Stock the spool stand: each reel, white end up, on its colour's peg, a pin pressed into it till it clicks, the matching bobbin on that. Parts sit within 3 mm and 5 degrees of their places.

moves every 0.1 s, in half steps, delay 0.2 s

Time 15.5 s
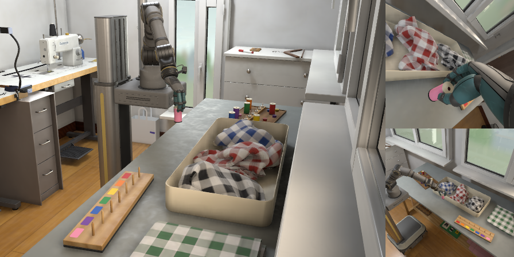C520 R488604591502600494539494408022t514521604i520555605m505556605e455526683

B504443499
B505438499
B506433500
B506429500
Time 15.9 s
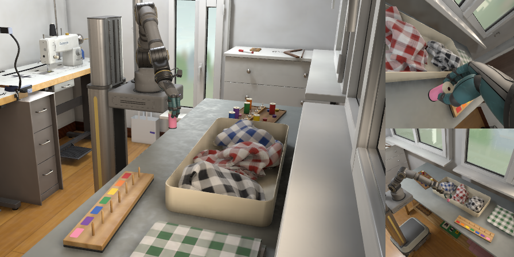C520 R483604571502600494538494408022t513521605i520554605m505556605e450526661

B506426500
B506424500
B506424499
B506424499
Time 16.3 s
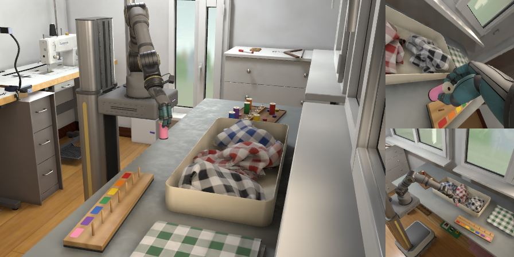C520 R476604542502600495538494408022t513521605i520554605m505556605e443526633

B506426499
B506429500
B506433500
B505437500
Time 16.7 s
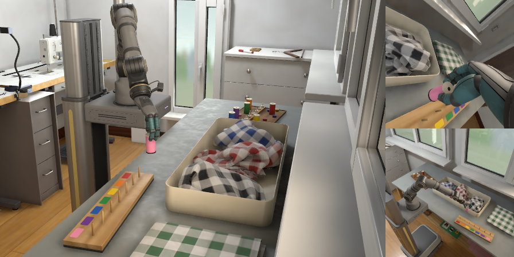C520 R469604512502600495538494408022t513521605i520554605m505556605e436526603

B505443500
B504449500
B504457500
B503465499
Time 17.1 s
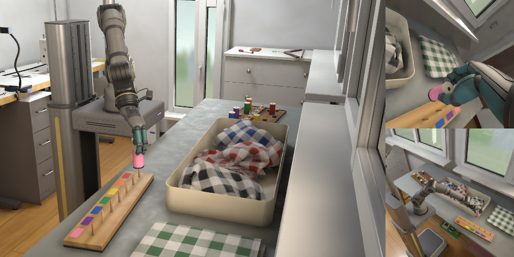C520 R464604488502600495538494408022t513521605i520554605m505556605e431526580

B502474499
R503498503500500500500 B501482500
hold
hold
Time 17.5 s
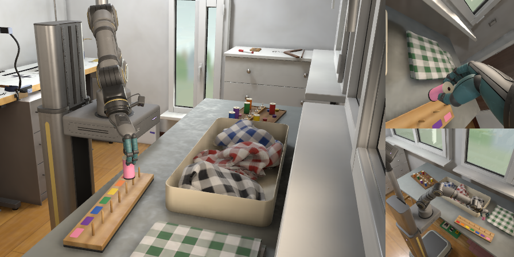C520 R461604475502600495538494408022t513521605i520554605m505556605e429526569

hold
hold
hold
R500500500
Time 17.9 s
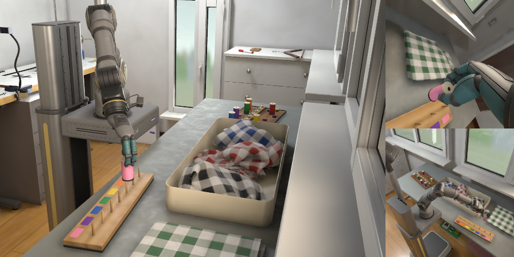C520 R461604474502600495538494408022t513521605i520554605m505556605e428526568

hold
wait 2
R481500477
R460502453
R438508425501500502500
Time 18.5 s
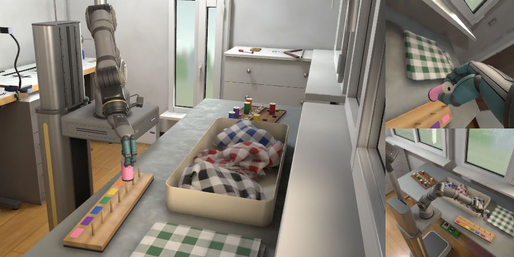C520 R461604474502600495538494408022t513521605i520554605m505556605e428526568

R427518412
R425536411501500504500
R432552419
R451562442
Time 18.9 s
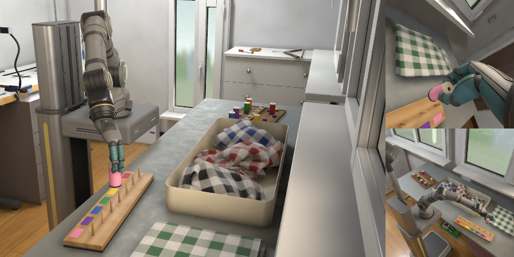C520 R451606463501600496538496408022t513521605i520554605m505556605e424536559

R469560466
R487542484
hold
hold
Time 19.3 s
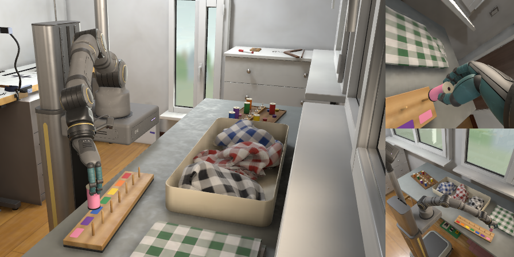C520 R443616453500600496539496408022t513521605i520554605m505556605e422546552

hold
hold
R502516500
R502532500500500502500
R502544500
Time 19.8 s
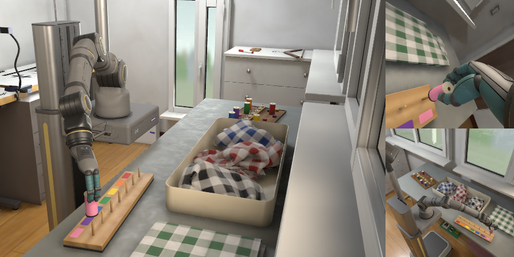C520 R443617453500600496538496408022t513521605i520554605m505556605e422547552

R502544500
R500546502
R500550502
R500548500
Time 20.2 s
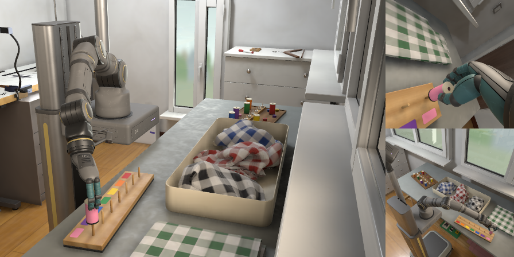C520 R443624453499600496539496408022t513521605i520554605m505556605e422550550

R502538500
R502524500
hold
hold
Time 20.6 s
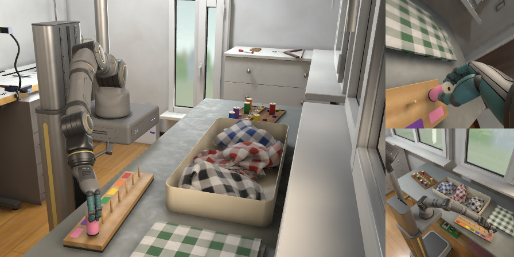C520 R443631453499600495538496408022t513521605i520554605m505556605e421554549

hold
Rt500508498i499496499m500495498
Rt500499500i500499500m500499500
Ri500501500m500501500
R500502500t500499500i500502500m500502500
Rt500499500i500503500m500503500
Rt500498500i500503500m500503500
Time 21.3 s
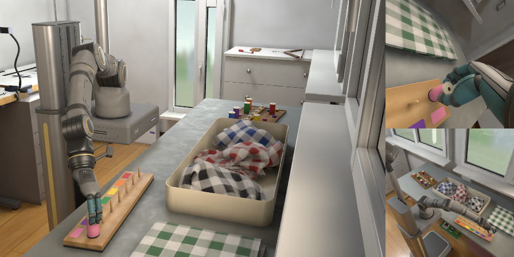C520 R443632453499600495538496408025t513519605i520556605m505558606e421554549

R502500500t500492500i500509500m500508500
R502496500t500490500i500511500m500510500
R502474500500498500500t500492500
R503446503t500496500i500505500
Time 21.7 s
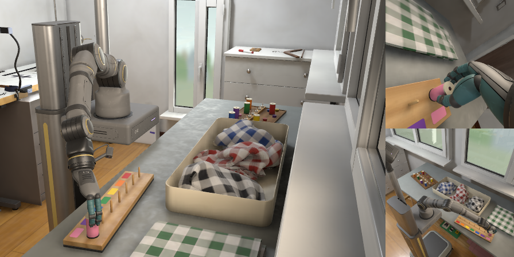C520 R443632453499600496538496408039t513513605i520564605m505565606e421554549

R513414514504492501500
R528396530508488502500
R549396553509482504500
R567412577509480504500
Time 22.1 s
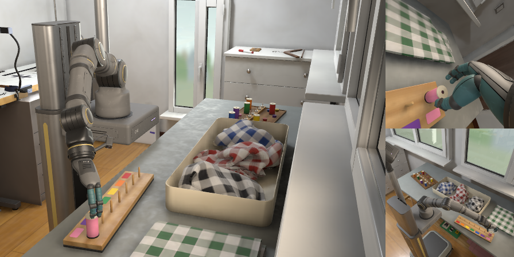C520 R444621454499600497542497409047t513509605i520569605m505570606e422548551

R582438595509480504500
R591460605509480504500
R596480611509480504500
R596490613509480506500
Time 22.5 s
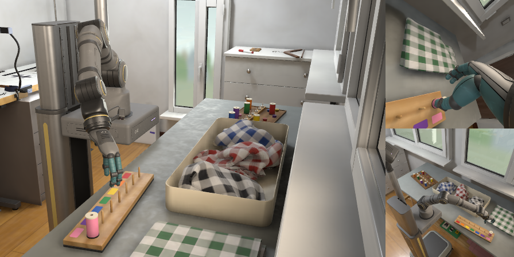C520 R456609468497600501551503414048t513509605i520569605m505570606e425534560

R596496613509480506500
R596498613509478506500
R598500611509480504500
R598502611509480504500
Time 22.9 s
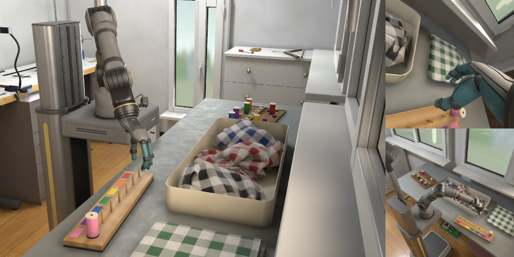C520 R471608487493600505561508421048t513509605i520569605m505570606e430526569

R598500611507480504500
R596500613507478506500
R596500613507478506500
R593500614507480506500
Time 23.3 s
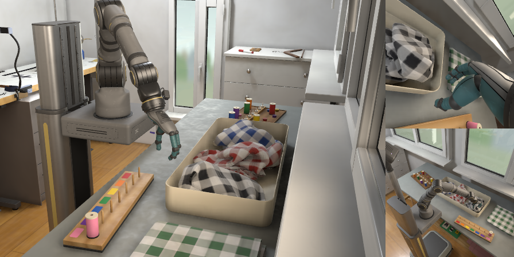C520 R487608505490599508569513429048t513509605i520569605m505570606e435521576

R593502614505480503500
R591500615503480503500
R588500619503480503500
R585500620503480503500
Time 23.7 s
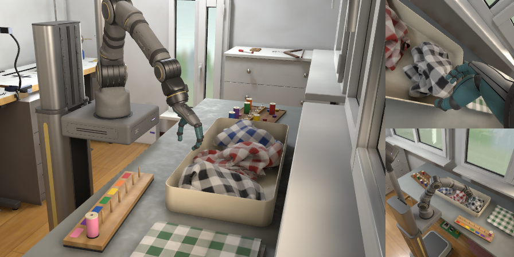C520 R502609524486599509576517438048t513509605i520569605m505570606e440519583

R581500623503480503500
R578500625503480503500
R573500628501480502500
R571500629502480500500
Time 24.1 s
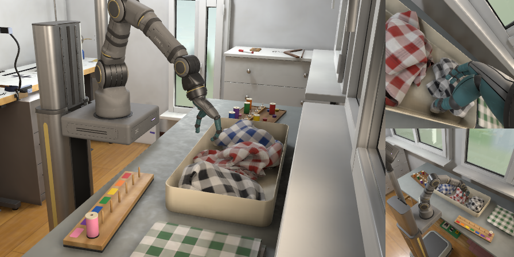C520 R515609544483598509583519447048t513509605i520569605m505570606e444517589

R566500632502480500500e516498525
R564500633502478500500
R559500634502478500500
R555500635500478498500
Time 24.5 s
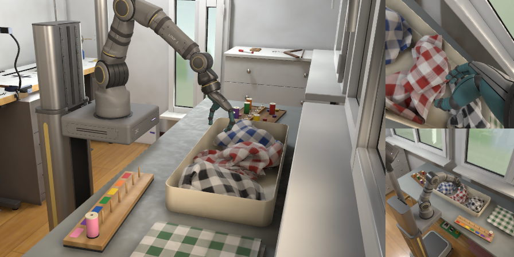C520 R526609565481598508588520457048t513509605i520569605m505570606e448517594

R550500636500480498500
R548500640501480496500
R543500641501480496500
R541500642499480496500
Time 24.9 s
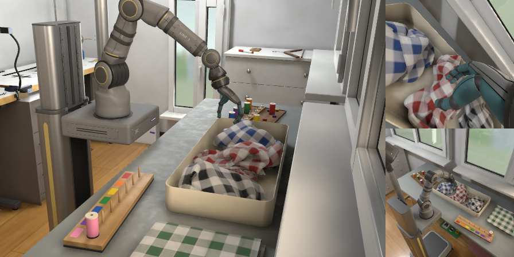C520 R535609588481598505593519468048t513509605i520569605m505570606e451517598

R534500643499480496500
R532500644499480496500
R528500643501480494500
R524500644501480494500
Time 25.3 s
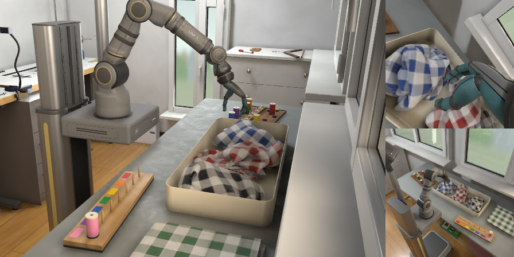C520 R541609611483599502596517478048t513509605i520569605m505570606e456518604

R522500644500478494500
R519498645500478494500
R519500645500478492500
R517500645502480492500
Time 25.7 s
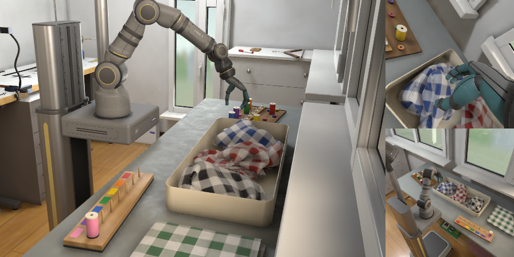C520 R545609635486599500599514490048t513509605i520569605m505570606e461521611

R517500645500480490500
R518500643500480490500e535534548
R520498643500480490500
R520500643502480490500
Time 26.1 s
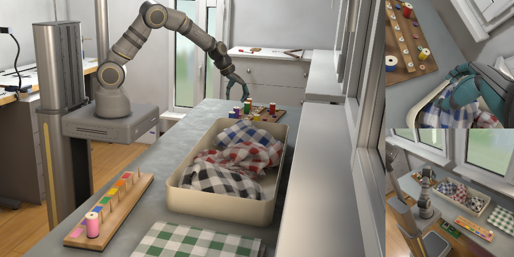C520 R548609659491600499600509502048t513509605i520569605m505570606e466525619

R520504643502480490500
R518510643503480488500
R517524640503478488500
R516540634503478488500
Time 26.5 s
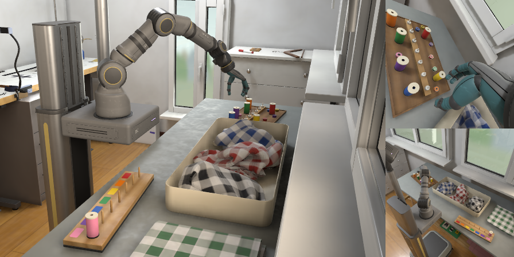C520 R551610683496600499599504513048t513509605i520569605m505570606e472533629

R514566617503478488500
R511586596504480491500
R507592564504484491500
R503582536
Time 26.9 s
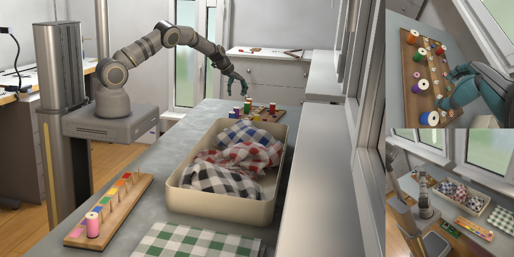C520 R554619703502600500597498525048t513509605i520569605m505570606e476547641

R503556513501494496500
hold
R500508498500498498500
hold
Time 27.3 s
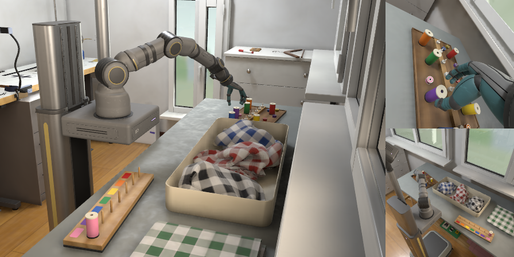C520 R554630708504600501596496529048t513509605i520569605m505570606e477554645

hold
hold
R503512495t500506500i500495500m500495500
R506526491502502500500
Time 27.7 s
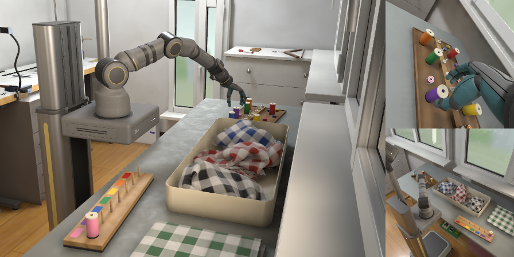C520 R554630708505600501595495530048t513509605i520569605m505570606e477554645

R506534491i500495500m500495500
R505530495t500505500i500494500m500494500
R503518497t500504500i500494500m500494500
R500508498t500504500i500494500m500494500
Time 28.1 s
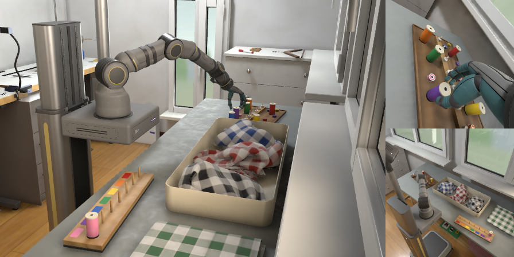C520 R555634707504600502596495529036t513515605i520563606m505564606e478557645

Rt500505500i500494500m500494500
Rt500505500i500494500m500494500
Rt500502500i500499500m500494500
Rt500505499i499497499m500498499
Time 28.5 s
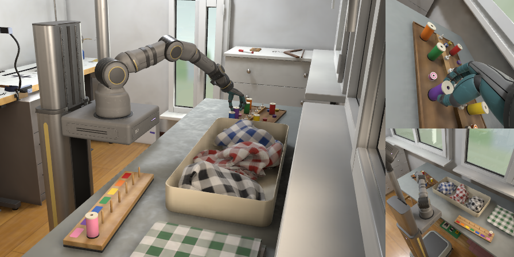C520 R555635707505600502596495529025t513519605i521556606m505557606e478557645

Rt501512497i499495498m500496498
R500496498t501517496i499492498m500494497
R500476498
R500448498t501516496i499491498m500492497
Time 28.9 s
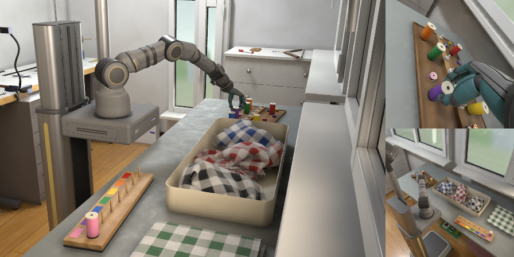C520 R555636707505600502596495529023t513520605i520556605m505556606e478557645

R499412496500502500500
R500386490500506502500i498492498
R498370475499508506500
R495370453498512510500
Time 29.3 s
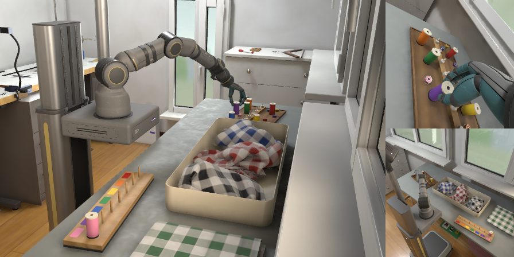C520 R555624707505600502596495528023t513520605i521555606m506556606e477552643

R490384423498514510500e484424440
R486406400498514510500t502518495i499491498
R483432378498514510500m499491497
R482454366499514512500i499491497
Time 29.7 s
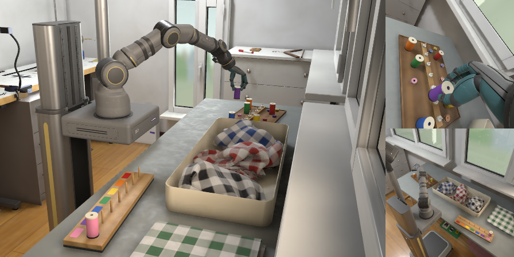C520 R554605697500600500598500521023t513520605i520555606m506556606e474540635

R480476357499516512500
R481488353499516512500
R479496353498516510500
R479498353498514510500
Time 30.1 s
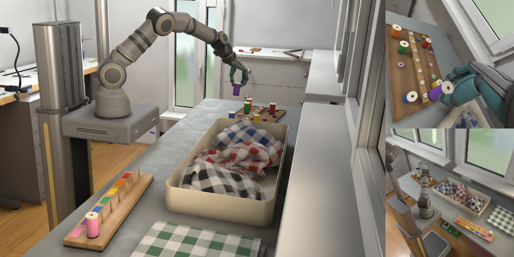C520 R551599675494600500599506513022t513520605i521555605m505556606e469528623

R479500353498514510500
R481500353500516510500
R481500353500516508500
R481500353500516508500
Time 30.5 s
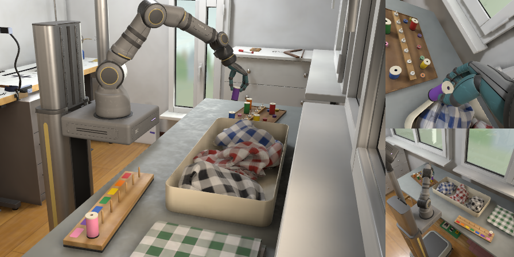C520 R548599651489599500599511504022t513520605i521555605m505556606e462522613

R479500353500514506500
R479500354500514506500
R479500354499514506500
R474500355499516506500
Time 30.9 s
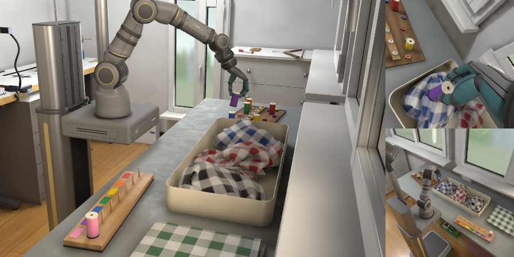C520 R544600628485599502599515496022t513520605i521555605m505556606e456518606

R472500355499516506500
R468500356501516504500
R464500357501514504500
R459500358500514502500
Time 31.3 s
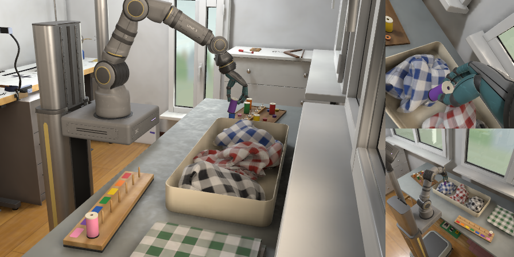C520 R540600604483598503598518487022t513520605i521555605m505556606e451516601

R454500361500514502500
R450498362500516502500
R446500363500516502500e472498470
R441500366500516500500
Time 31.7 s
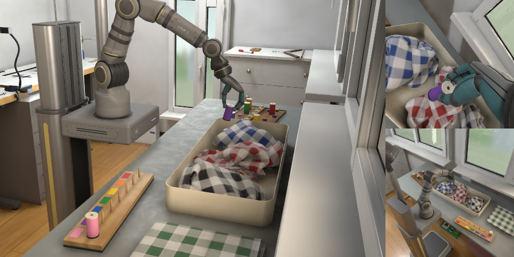C520 R533600581482598504596519480022t513520605i521555605m505556606e446516597

R438500367498514500500
R434500370499514498500
R431500371499514498500
R425500372499516498500
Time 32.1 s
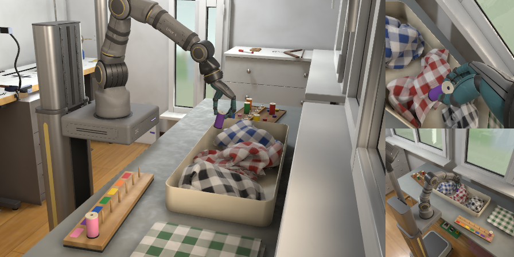C520 R523600560483598506594518471022t513520605i521555605m505556606e442516593

R422500375499516498500
R417500378499516498500
R414500382497514495500
R412500383497514495500
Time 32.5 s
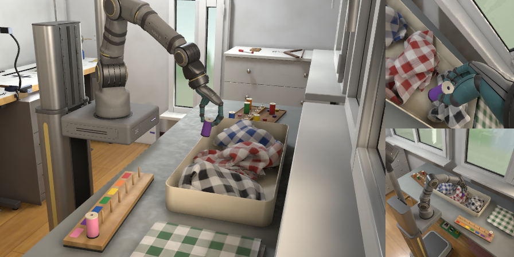C520 R511600539485599507592517463022t513520605i521555605m505556606e439516588

R407500386497514495500
R406500390497516495500
R402500391495516495500
R401500393495516495500
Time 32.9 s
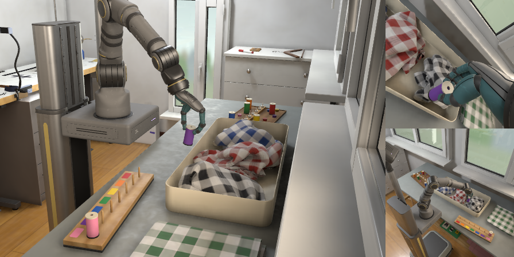C520 R496600520488599507589513456022t513520605i521555605m505556606e434517583

R399500394496514493500
R398500396496514493500
R398500396494514492500
R398500396494516492500e458532452
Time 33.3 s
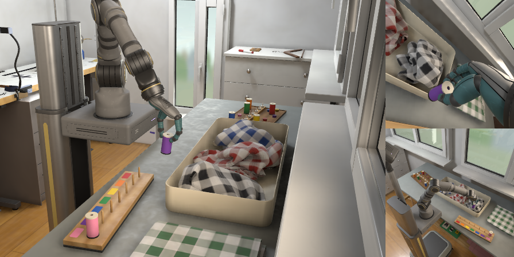C520 R480600503493600505585509448022t513520605i521555605m505556606e429520577

R400504397494516492500e457538448
R400508397494516492500
R400518397493516494500
R403532400493514494500
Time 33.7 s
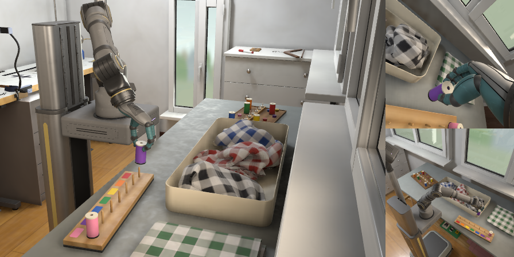C520 R464600486498600503580503441022t513520605i521555605m505556606e423526568

R411556410491514494500
R424576423492514492500
R449584448493512494500
R470576470495510495500
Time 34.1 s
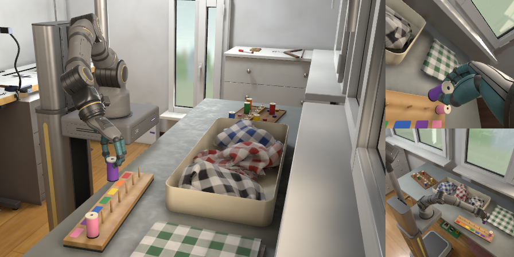C520 R449608470502600499576498434022t513520605i521555605m505556606e417537559

R489552487
R497526495
hold
hold
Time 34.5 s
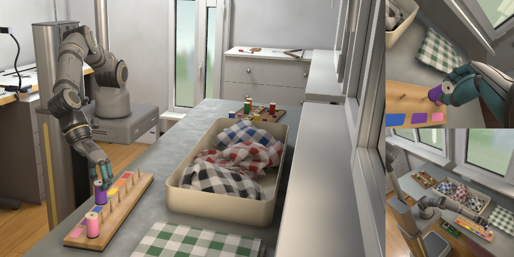C520 R445618466504600497573495431022t513520605i521555605m505556606e414543555

hold
R503514503
R505528503
R505538503
R503538503
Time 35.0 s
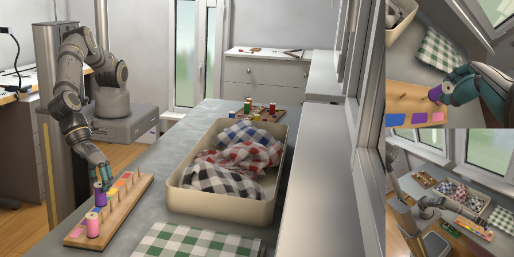C520 R445619466504600497572495431022t513520605i521555605m505556606e414544555

R501544502
R501548502
R502546500
R502536500
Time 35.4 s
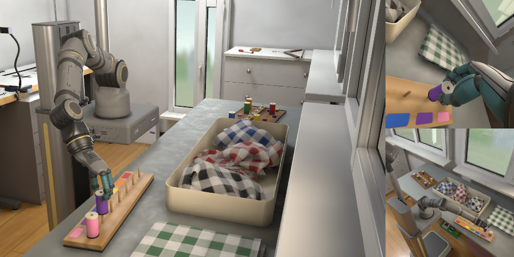C520 R445626466504600497572495431022t513520605i521555605m505556606e413547553

R502522500t503518495m500491496
hold
hold
hold
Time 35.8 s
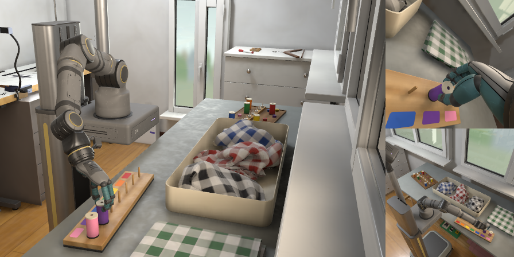C520 R445632466504600497572495431022t513520605i521555605m505555605e412550552

hold
hold
R502502500
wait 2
Rt501514497i498493499m500494498
Rt500505499i499498499m500498499
R502504500t500499500i500501500m500501500
Rt500499500m500501500
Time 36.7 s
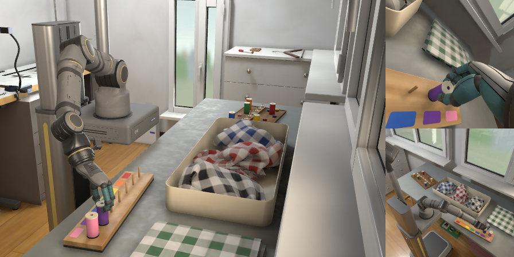C520 R445632466504600497572495431023t513520605i520555606m505556605e413550552

Rt500498500i500502500m500501500
R500500500t500498500i500502500m500502500
Rt500495500i500507500m500506500
R500494500t500490500i500511500m500511500
